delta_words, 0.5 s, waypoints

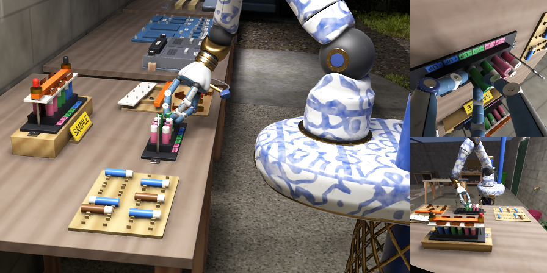R -57 490 1301, -48 77 -41, -52 -63 -58, 23, tips 0 -28 147, 13 10 151, -13 5 150. Base. Camera 557, 2 39 92, 100 -5 0

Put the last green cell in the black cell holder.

R down 5 away 1 tipaway 3 tipright 3 close 15t500500500i485493494m514497495 B500500500
